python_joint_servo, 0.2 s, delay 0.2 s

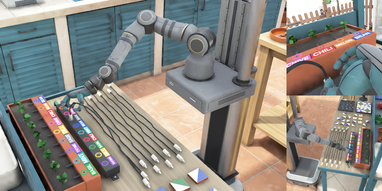R joints 62 76 59 96 5 -21 -3, 652 -87 71, 58 58 -57, 71 -70 0, 13, tips 14 21 91, 15 58 92, 5 37 60. Torso joints 574. Base. Camera 954 983 841, -44 -72 -54, -85 52 0
arm.servo_j([1.084, 1.320, 1.022, 1.670, 0.089, -0.360, -0.049])
arm.gripper.move(0.013)
arm.move_thumb(0.014, 0.021, 0.091)
arm.move_index(0.015, 0.058, 0.092)
arm.move_middle(0.005, 0.037, 0.060)
torso.move(0.574)
base.move(0.000, 0.000, 0.000)

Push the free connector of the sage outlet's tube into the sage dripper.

arm.servo_j([1.134, 1.077, 1.062, 1.863, 0.174, -0.280, -0.023])
arm.gripper.move(0.014)
arm.move_index(0.014, 0.058, 0.092)
arm.move_middle(0.005, 0.037, 0.062)
